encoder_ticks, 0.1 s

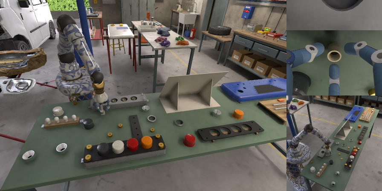R joints -25 37 9 113 -12 31 -17, 419 230 32, 1 0 -100, 50 87 0, 37, tips 0 -26 147, 23 13 147, -23 13 147. Torso joints 585. Base. Camera 1244 325 700, -81 18 -57, 20 98 1
1762,2466,2155,3335,1912,2395,1853,37,0,-26,147,23,13,147,-23,13,147,585,0,0,2048

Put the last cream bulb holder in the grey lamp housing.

1762,2467,2155,3334,1912,2396,1853,26,0,-21,147,18,10,147,-18,10,147,585,0,0,2048
